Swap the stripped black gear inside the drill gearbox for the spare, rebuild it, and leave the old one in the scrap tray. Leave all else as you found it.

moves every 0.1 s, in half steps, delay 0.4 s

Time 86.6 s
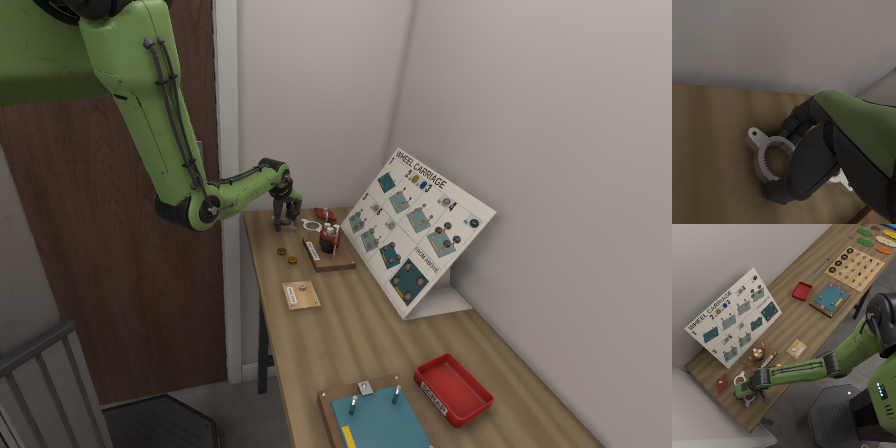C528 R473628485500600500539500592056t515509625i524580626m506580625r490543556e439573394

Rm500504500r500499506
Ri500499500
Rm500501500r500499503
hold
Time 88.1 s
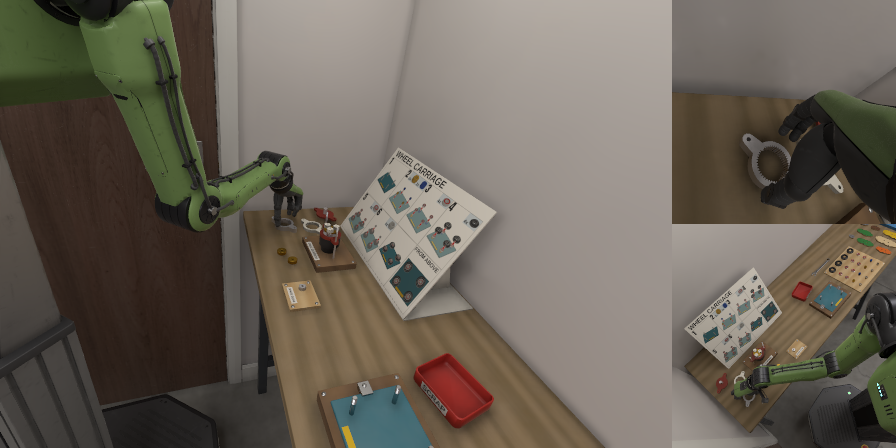C528 R473622485500600500539500592067t515506625i524587626m506588625r490540566e439573393

R553456446500526500500
R560478438500532500500
R564496436499534502500
R563500437500534500500
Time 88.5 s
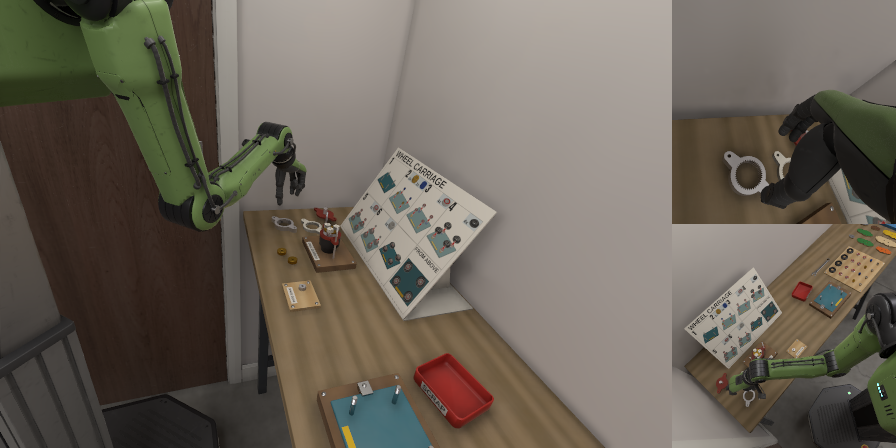C528 R475603483500600500542500591067t515506625i524587626m506588625r490540566e442573394

R562502439498534499500
R559500440498534499500
R558500442500534500500
R555502442500534500500
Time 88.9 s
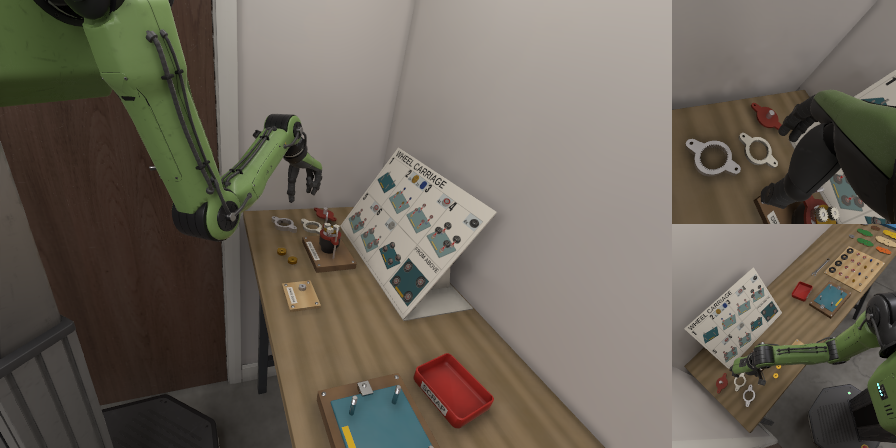C528 R487597471500600501560500580067t515506625i524587626m506588625r490540566e451573385

R551500449500532500500
R546500455498528499500
R534500467498522499500
R523500477500516500500
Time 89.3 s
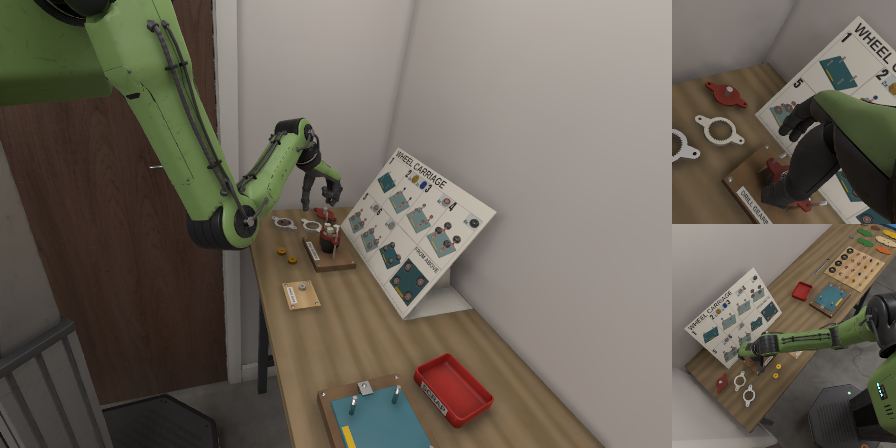C528 R499598459500600500578500563067t515506625i524587626m506588625r490540566e461570374

R512500488500508500500
hold
hold
hold
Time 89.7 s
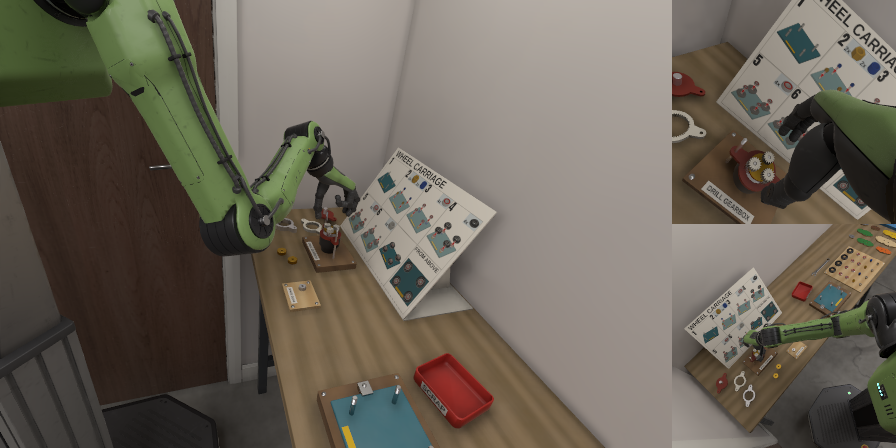C528 R508598450500600500589500546067t515506625i524587626m506588625r490540566e468567368

Ri499501500m500499500
Rt500496500i498506500m499488498
Rt500489500i495512500m498467481
Rt500485499i493515499m499461463
Rt500487498i493512498m501472459
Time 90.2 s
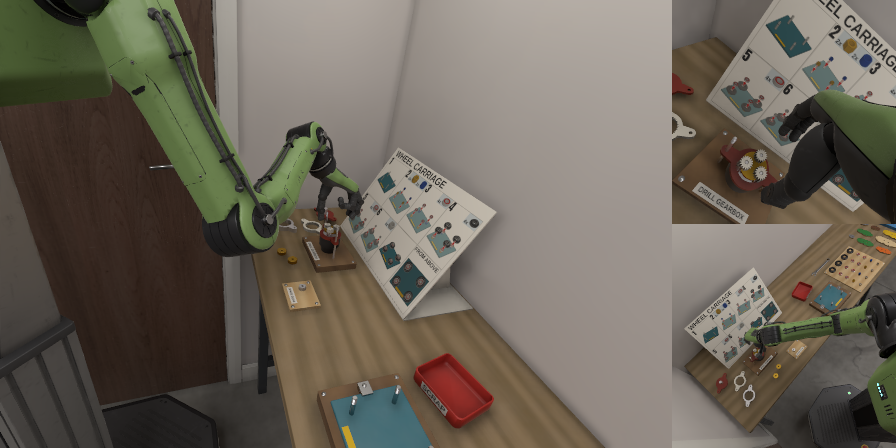C528 R509598448500600500590500543067t515506625i524587626m506588625r490540566e469566367

Ri496506498
Rm501497489
Rm501499494
Rt500499500m500500495
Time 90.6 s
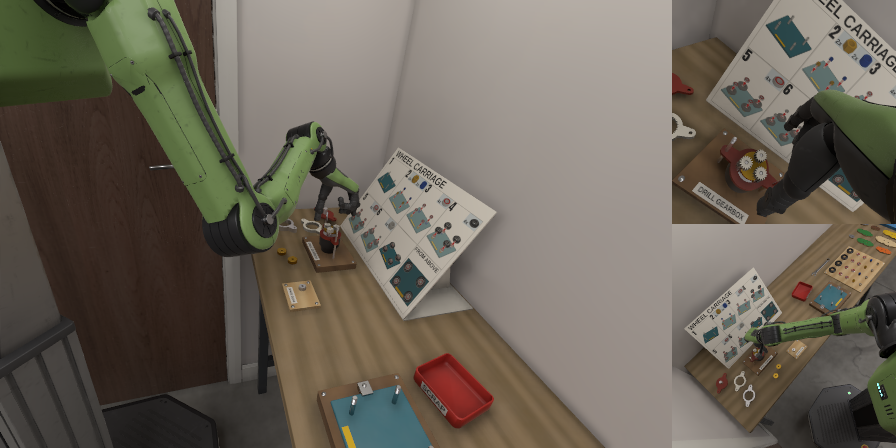C528 R509598448500600500590500543068t515493624i518602625m505549597r490540566e469566367

hold
hold
hold
R498504503498494499500t500508501i500492501
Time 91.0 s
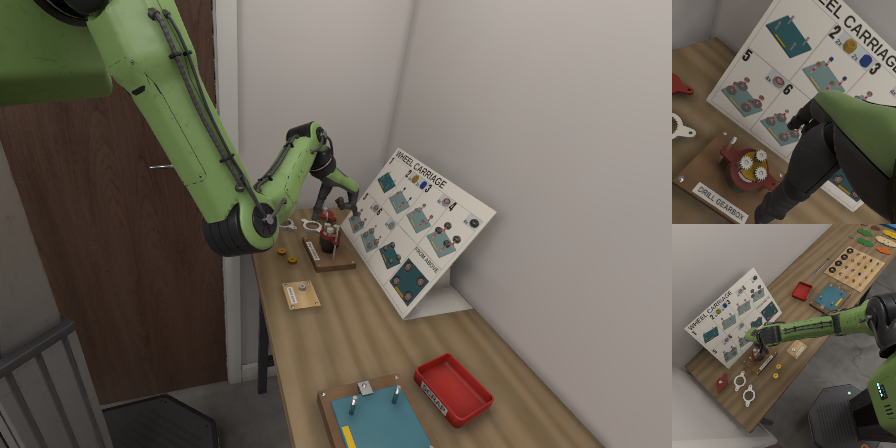C528 R509598448500600500590500543070t515488623i515604624m506543577r490540566e469566367

R495508509497488498500t500512501i500488501
R494510510495484497500t500512501i500489500
R494510510493482496500t500513500i500494499
R495510509493482496500t500513500i500492499
R495510509493480496500t500502500i500498500
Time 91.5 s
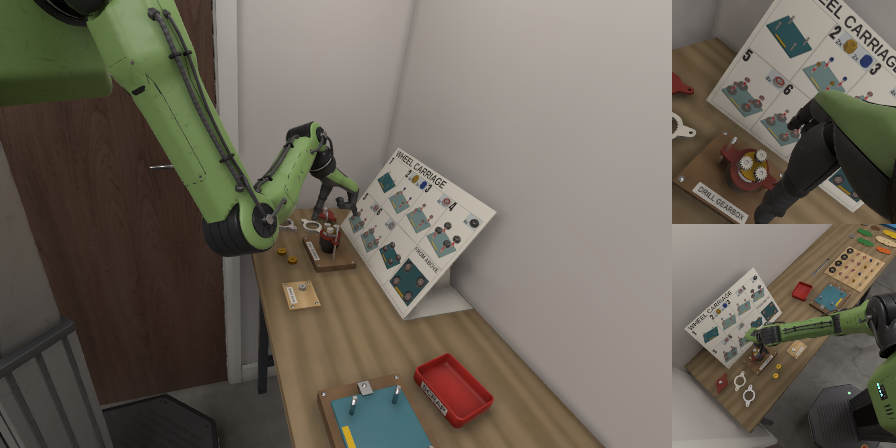C528 R509598449500600500590500544068t515490623i515601625m506544574r490540566e469566367

R494512506493480496500t500507500i500491500m500500498r500500499
R496512507494480494500t500504500i500495500m501500500r500500501
R497514505494482494500t500507500i500493500m500500499r500500499
R497516505493484496500t500501500i500499500m500500501r500500501
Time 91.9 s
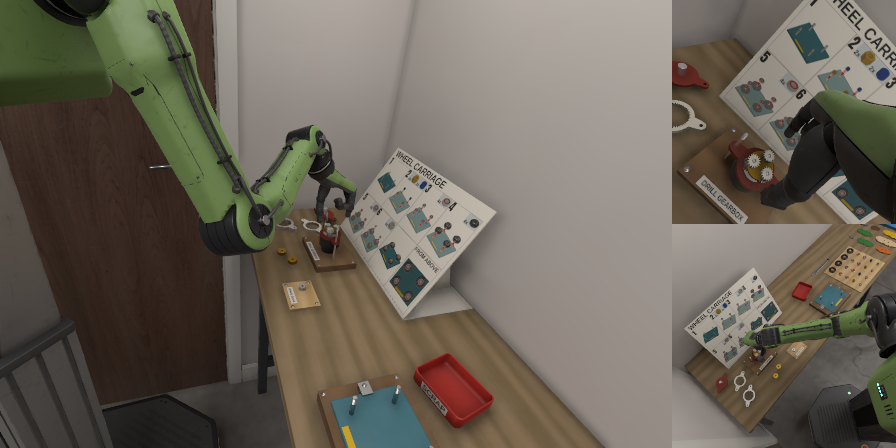C528 R508600450503600496584500555044t515507624i515588626m506544574r490540566e468567368

R496524502495488497500t500504500i500494500r500500499
R497532501498490499500t500499500i500501500r500500501
R498532499500492500500t500499500i500502500
R500526500
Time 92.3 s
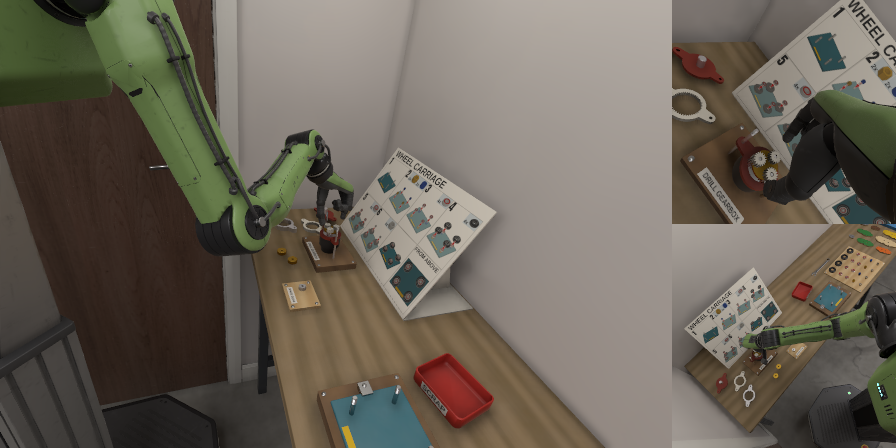C528 R508603452508599492575500566034t515512624i515580626m506544574r490540566e466568369

R500514500
hold
hold
hold
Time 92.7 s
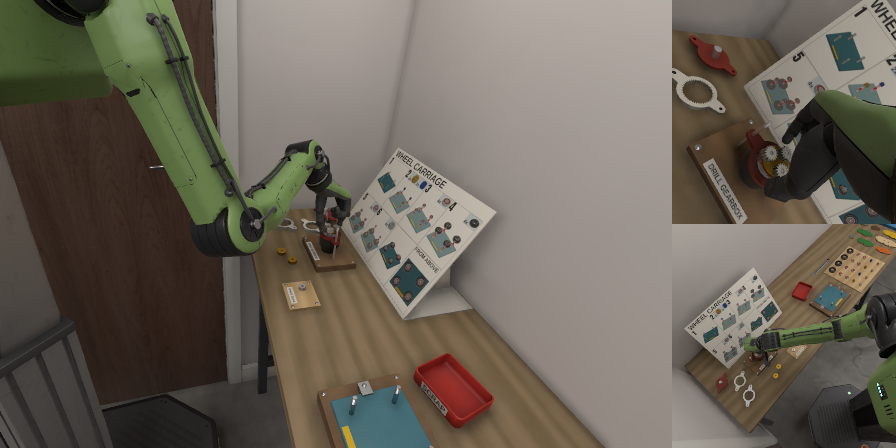C528 R507609452510599490570500571033t515513624i515579626m506544574r490540566e464569369

Rt500505500i500495500
hold
Rt500505500i500495500
Rt500504500i500494500
Rt500504500i500494500
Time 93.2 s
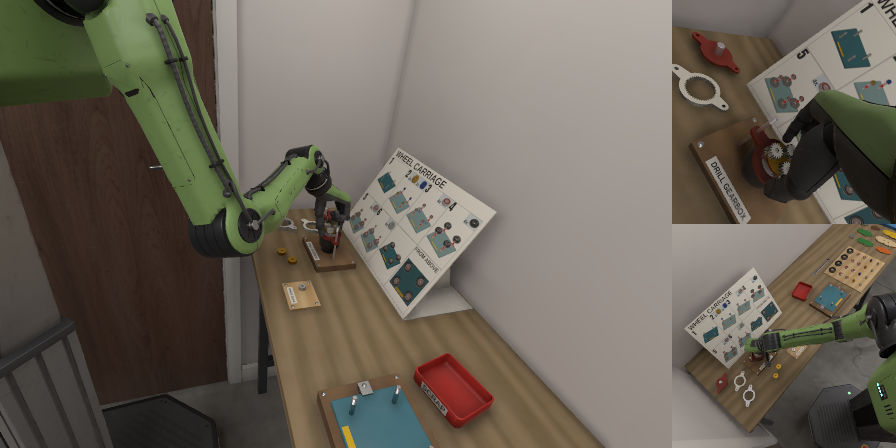C528 R507611452510599490570500572034t515513624i515580626m506544574r490540566e464569368

Rt500504500i500494500
Rt500504500i500497500
Rt500502499i500496499
Rt501506499i501492498m500500498r500500498
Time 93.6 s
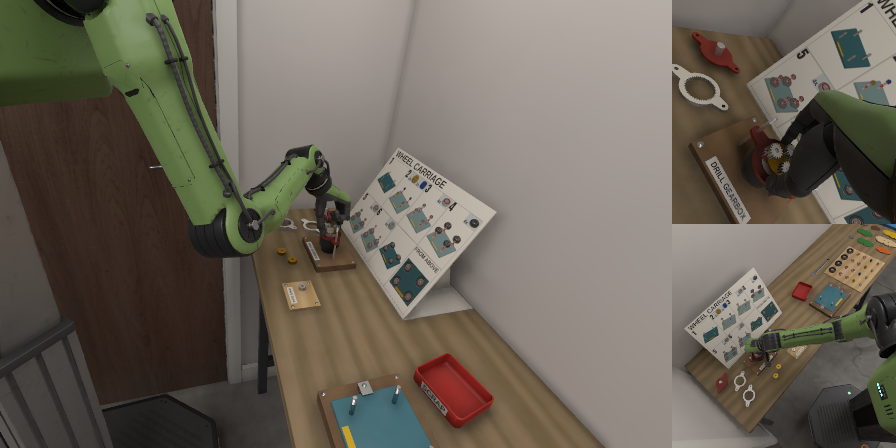C528 R507611452510599490570500572024t515519624i515573626m506544574r490540566e464569368

Rt501508499i501490498m500500497r500500497
Rm500500497r500500497
Rt500509498m500500497r500500497
R500494500m500500497r500500497
R500482500500502500500m500500497r500500497
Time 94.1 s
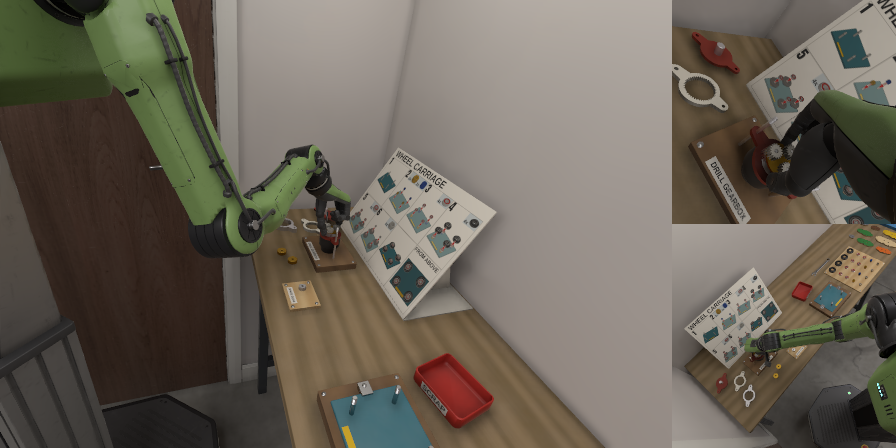C528 R507611452510599490570500572021t515521624i515571625m506544574r490540566e464569368

R500466500500504500500
R499452502500508500500t500505500i500493499m500500497r500501497
R499446502500508500500t500503500i500495499r500501498
R500450500500508500500r500501499
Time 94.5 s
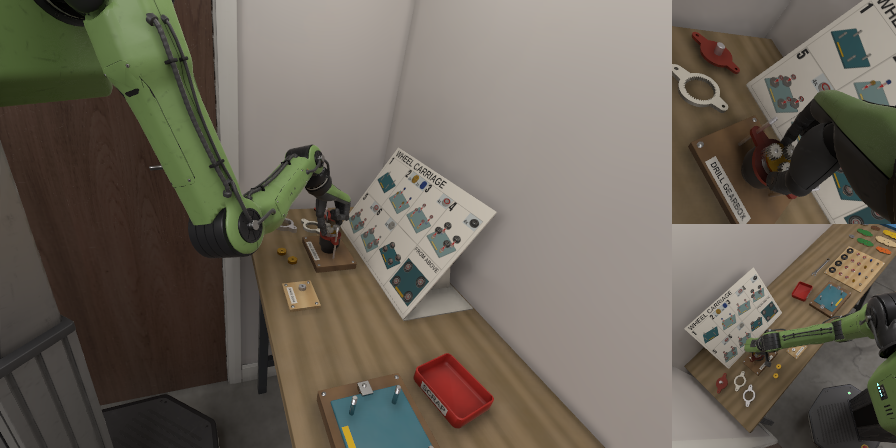C528 R507610452510599490570500572021t515521624i515570626m506544570r490540562e464569368

R500466500500506500500t501505499m500500501r500500501
R500482500
Rt501507499i501494499r500500501
Rt500507499i501493499
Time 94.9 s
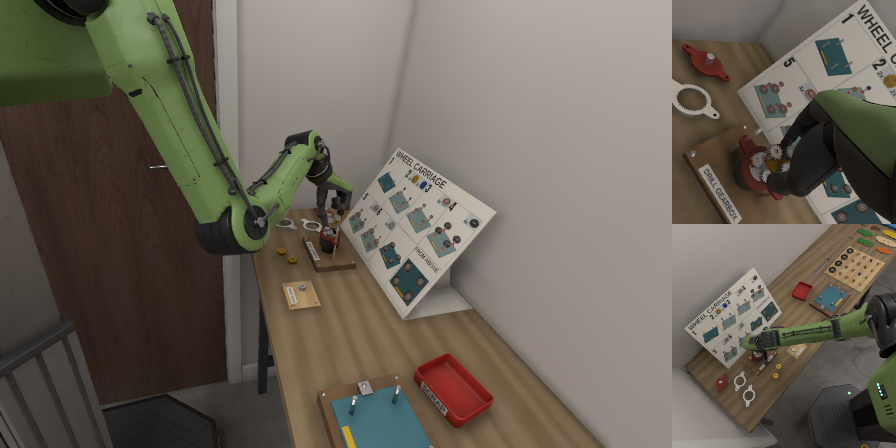C528 R507602452509599490573500568022t515520625i515570626m506544566r490541558e466568370

Rt500508499m500501499r500501499
R493500503500496500500t500509498i501491498m500501498r500501498
R483500506500492500500m500500497r500501498
R465500512500484500500m500500497r500501498
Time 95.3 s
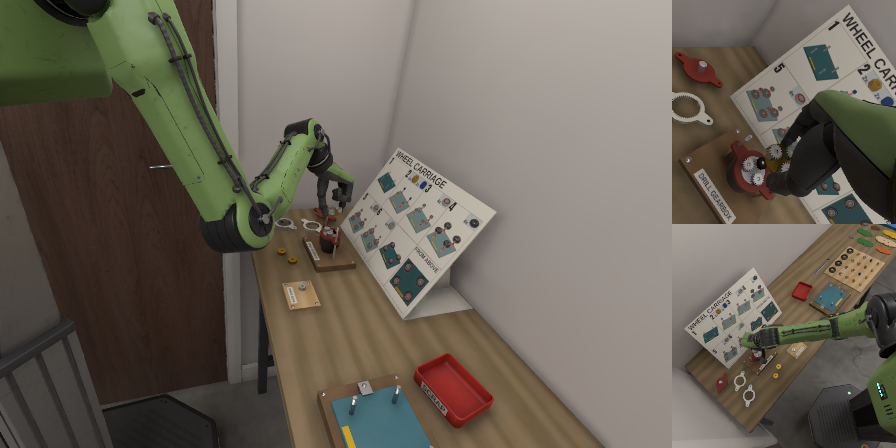C528 R507597452509599490575500566022t515520624i515570625m506544567r490541559e467568371

R449500516500476500500t500509499
R437500520500472500500
R431500522500470500500t500506499i501494499
R431504522500470500500t501505499i501496499m500500502r500499501
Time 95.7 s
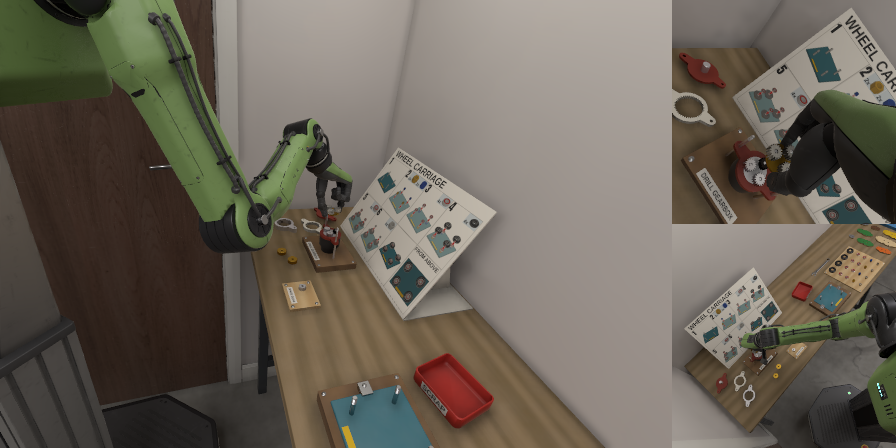C528 R506597452510599490573500568021t515521624i515570625m506544565r490542558e466568371

R431512522500470500500m500500503r500499502
R433526523500470500500t500505499m500500504r500499503
R434542521500472500500
R445560518500476500500
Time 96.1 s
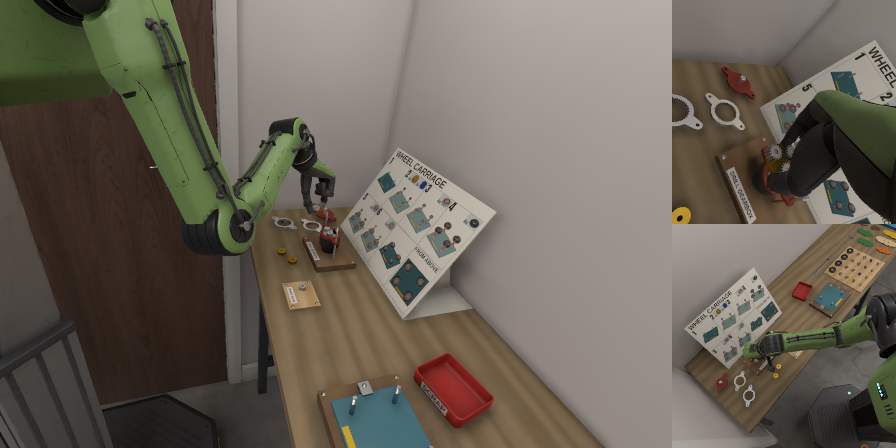C528 R495597456511599492559500581022t515520624i515570625m506544563r490543556e458571372

R458576512500482500500
R472582509500486500500
R480582507500490500500
R485572505500494500500t501506499i501493499
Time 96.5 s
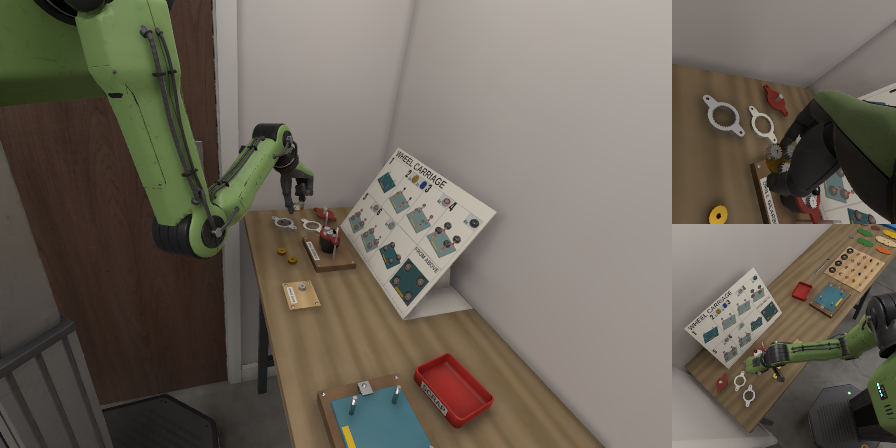C528 R481602460513599494541500591022t515520624i515570625m506544567r490542559e446575373

R489556503502496501500t501507499m500500499r500500499
R495538501t501508499i501492499m500500498
R497526501t500505499i500495499
R498518499t500503500i500497500m500500499
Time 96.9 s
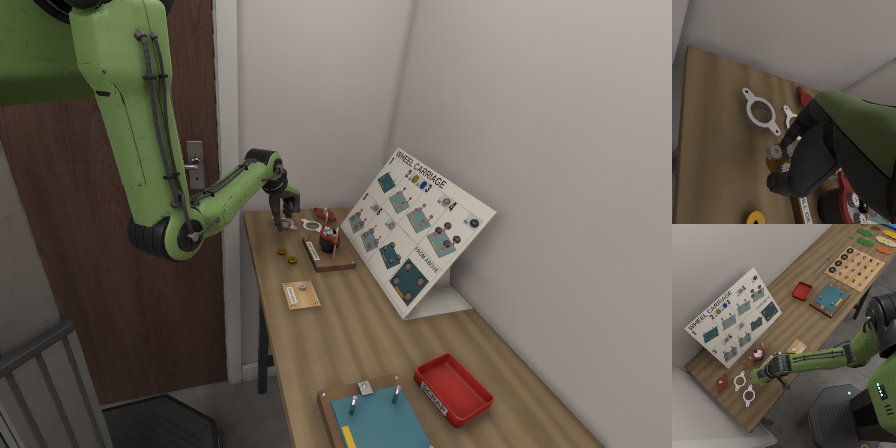C528 R475618462514599496530500595022t515520624i515570625m506544567r490542560e438576372

Rt500499500i500500499m500500501r500500501
Rt500499500i500501500
Rt500497500i500503500
Rt500496500i500504500m500500501
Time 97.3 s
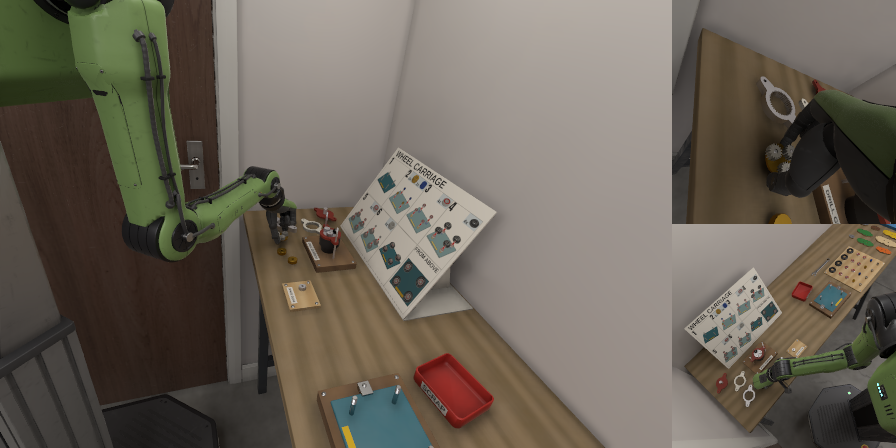C528 R473627463513599496529500596022t515521624i516570626m506544566r490542559e436576372

Rt500493500i500510500m500500502r500499501
Rt500496500i500511500m500499505r500499504
Ri500509500m500499505r500499505
Ri500506500m500500504
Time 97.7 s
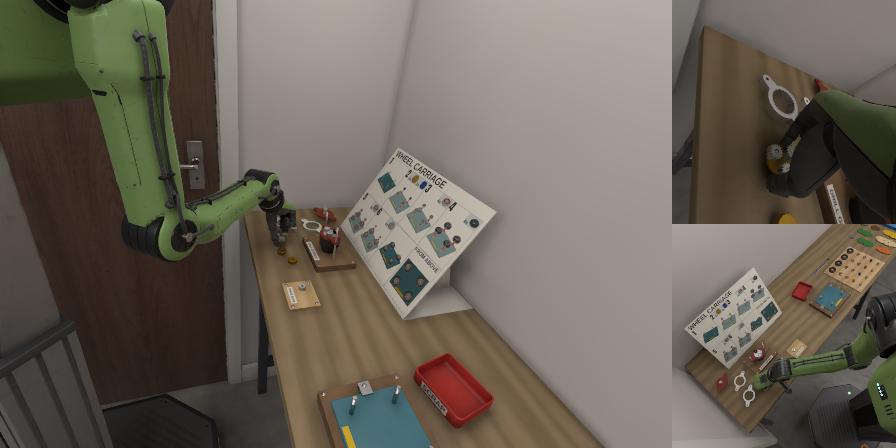C528 R473628463513599497529499596024t515519624i515571625m506544566r490542560e436576372

Ri500503500m500500503r500500503
Rt501499500i500498500
Ri500496500
hold
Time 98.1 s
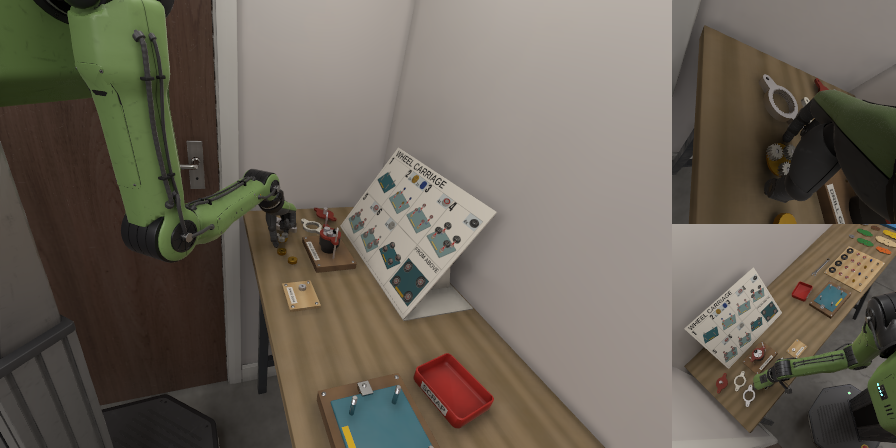C528 R473628463513599497529500596035t514513624i515582625m506543571r490541563e436576372

Rt500504500i500497500
Rt500508500i500493500m500500498r500500498
R500492500t500509499i500492499m500500497r500500497
R500478500t500504500m500500497
R500466500t500494500i500505500m500500502r500499502
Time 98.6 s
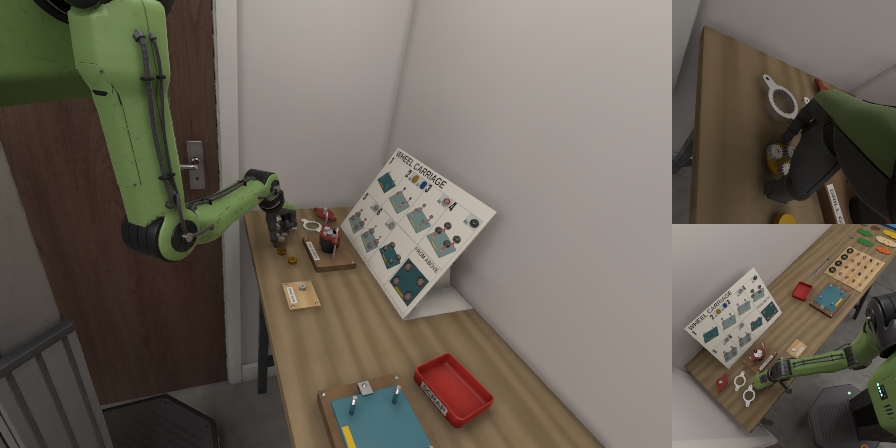C528 R473628463513599496529500596035t515513624i515582625m506543574r490541566e436576372

R500460500
R500470500r500500502
hold
R500496500
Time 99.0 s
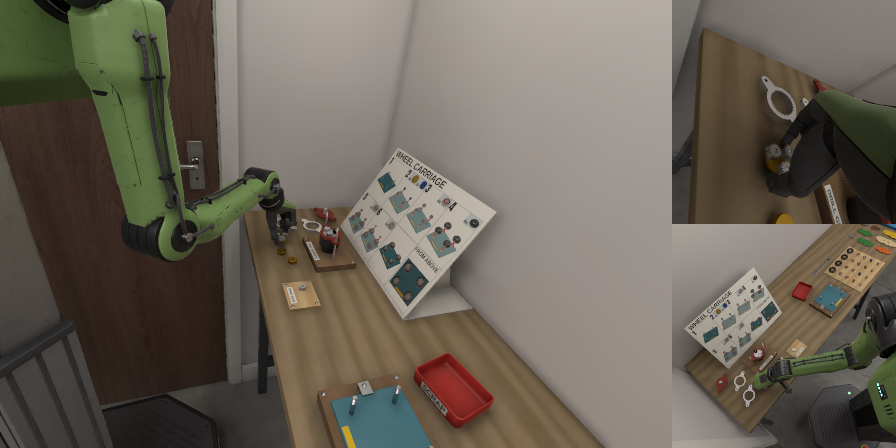C528 R473626463513599496529500596023t515520624i515574625m506543571r490541563e436576372

hold
R500500500500500500500
hold
R500500500
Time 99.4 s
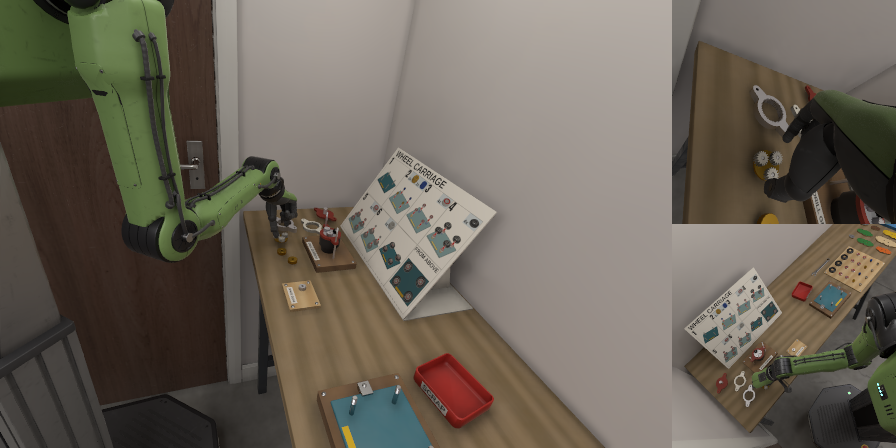C528 R473621463513599496529500596033t515514624i515580625m506543574r490540566e436576372

hold
R500498500
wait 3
Rt500498501i500502501
Rt500492501i500507501
Rt500484501i500516501
Rt501484500i500517499
Rt500484498i500515497
Rt500489498i500508498
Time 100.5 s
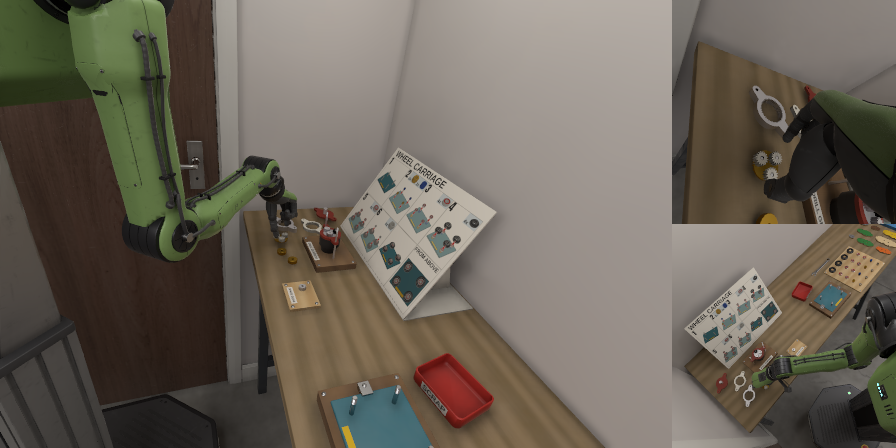C528 R473620463513599496529500596035t515513624i515581625m506543574r490540566e437576372

hold
hold
hold
hold
